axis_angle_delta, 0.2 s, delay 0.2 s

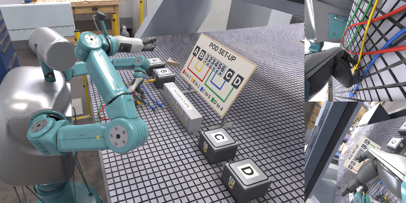R 468 -83 431, 50 87 5, 82 -45 -34, 96, tips 15 -12 123, 21 106 124, 4 106 125. L 506 88 2, 25 -47 -85, 93 36 8, 5, tips 17 -32 107, 18 -59 108, 6 -43 74. Base. Camera 259 -858 677, 27 79 -56, 95 -31 1

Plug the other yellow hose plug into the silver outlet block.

right position: 0.0 0.0 0.0
left position: 0.0 0.0 1.9; gripper: 0.0; thumb: 0.2 -2.1 -1.2; index: 0.4 1.9 -1.4; middle: 0.0 0.0 -0.3
base: 0.0 0.0 0.0
